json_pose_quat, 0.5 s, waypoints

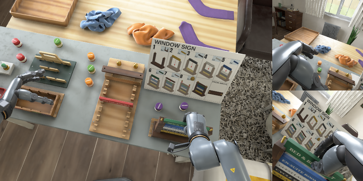R 436 -422 1070, 12 -2 -99, 95 -28 12, 7, tips 17 35 123, 25 59 125, 6 58 124, -13 42 57. L 576 80 1222, 24 -70 -67, -94 -35 3, 96, tips 17 13 122, 29 -106 123, 6 -107 125, -18 -107 121. Base. Camera 293 -209 1858, 36 -3 -93, -8 -100 0
{"right": {"position": [0.436, -0.422, 1.070], "rotation": [0.044, 0.799, 0.598, 0.044], "gripper": 0.007, "thumb": [0.017, 0.035, 0.123], "index": [0.025, 0.059, 0.125], "middle": [0.006, 0.058, 0.124], "ring": [-0.013, 0.042, 0.057]}, "left": {"position": [0.576, 0.080, 1.222], "rotation": [0.243, 0.754, -0.517, 0.325], "gripper": 0.096, "thumb": [0.017, 0.013, 0.122], "index": [0.029, -0.106, 0.123], "middle": [0.006, -0.107, 0.125], "ring": [-0.018, -0.107, 0.121]}, "base": [0.000, 0.000, 0.000]}

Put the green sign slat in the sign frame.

{"right": {"position": [0.437, -0.422, 1.046], "rotation": [0.048, 0.799, 0.599, 0.042], "gripper": 0.000, "thumb": [0.019, 0.049, 0.119], "index": [0.024, 0.051, 0.122], "middle": [0.006, 0.052, 0.122], "ring": [-0.013, 0.041, 0.057]}, "left": {"position": [0.576, 0.080, 1.221]}, "base": [-0.001, 0.000, 0.000]}
